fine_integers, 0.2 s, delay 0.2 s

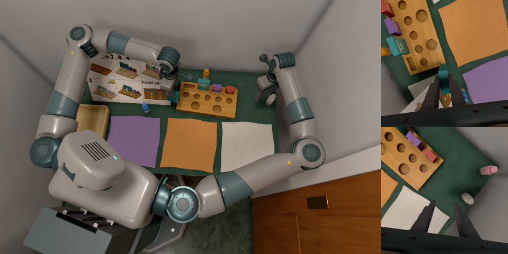R 658 -407 166, 0 0 -100, 71 -70 -1, 49. L 520 -10 174, -1 1 -100, -100 -4 1, 21. Base. Camera 57 -270 1161, 32 12 -94, 35 -94 0
65790,-40687,16599,-28917,-12126,21,4868,52032,-1028,17388,22592,-21813,-180,2102,0,0,0

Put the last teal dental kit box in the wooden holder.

68976,-42964,15804,-30460,-7432,-12,4868,59409,-5137,15293,23860,-20446,88,1810,-1,-6,-4
